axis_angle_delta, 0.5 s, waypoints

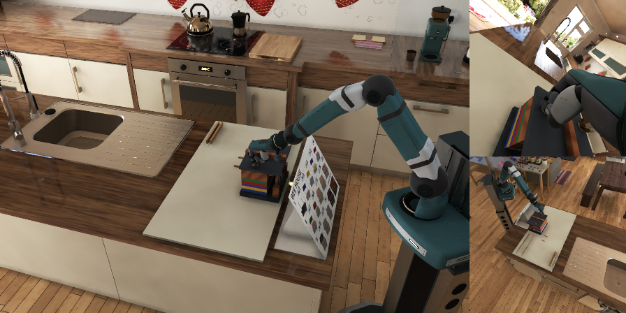R 477 -465 188, 13 -16 -98, 63 -74 21, 0, tips 21 44 80, 18 43 122, 6 44 74. Base. Camera 962 814 1227, -24 -77 -59, -95 32 -2

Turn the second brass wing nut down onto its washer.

position: -0.1 -2.3 0.0; rotation: -0.71 -0.25 -0.66 0.1; gripper: 0.0; thumb: 0.0 0.0 0.0; index: 0.0 -0.1 0.0; middle: -0.1 0.0 0.1
base: 0.0 0.0 0.0
